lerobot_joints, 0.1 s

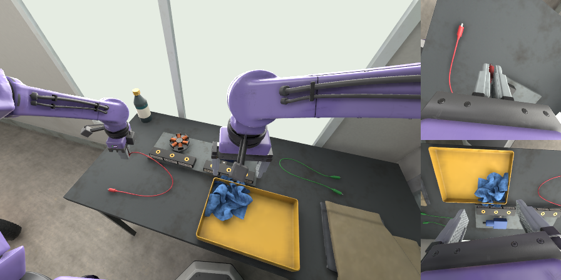R joints 151 23 58 118 -16 -82 92, 356 -45 1003, 0 0 -100, 0 100 0, 94. L joints 142 28 8 103 -35 -58 -42, 497 353 837, -2 17 -99, 99 11 0, 11. Torso joints 659. Base. Camera 128 6 1372, 65 4 -76, 7 -100 0
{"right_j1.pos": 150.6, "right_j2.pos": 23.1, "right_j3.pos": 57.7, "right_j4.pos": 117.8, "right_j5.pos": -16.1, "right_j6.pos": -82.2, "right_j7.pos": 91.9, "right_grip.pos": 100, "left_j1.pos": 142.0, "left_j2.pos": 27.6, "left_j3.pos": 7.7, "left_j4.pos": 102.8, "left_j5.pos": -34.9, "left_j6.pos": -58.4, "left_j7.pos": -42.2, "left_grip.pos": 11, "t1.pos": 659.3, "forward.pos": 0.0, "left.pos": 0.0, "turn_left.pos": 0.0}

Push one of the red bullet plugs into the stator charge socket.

{"right_j1.pos": 150.6, "right_j2.pos": 23.0, "right_j3.pos": 57.7, "right_j4.pos": 117.8, "right_j5.pos": -16.0, "right_j6.pos": -82.2, "right_j7.pos": 91.9, "right_grip.pos": 100, "left_j1.pos": 140.5, "left_j2.pos": 32.7, "left_j3.pos": 11.5, "left_j4.pos": 99.2, "left_j5.pos": -27.8, "left_j6.pos": -58.4, "left_j7.pos": -43.3, "left_grip.pos": 0, "t1.pos": 659.3, "forward.pos": 0.0, "left.pos": 0.0, "turn_left.pos": 0.0}
